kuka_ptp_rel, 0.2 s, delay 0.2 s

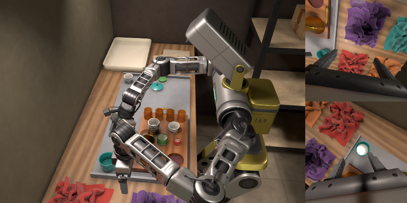R joints 86 1 -84 76 -109 72 31, 510 127 192, 31 31 -90, 71 -71 0, 70. L joints 107 67 -96 103 -81 99 -144, 419 340 252, 0 0 -100, 0 100 0, 110. Torso joints 373. Base. Camera 274 881 1063, 8 -76 -65, -99 -10 0

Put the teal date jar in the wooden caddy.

R: PTP_REL {A1 -0.05, A2 -0.04, A3 -0.03, A4 -0.19, A5 -0.02, A6 -0.07, A7 -0.12}
L: PTP_REL {A1 -0.03, A2 -0.04, A3 -0.02, A4 -0.08, A5 -0.01, A6 -0.02, A7 -0.05}
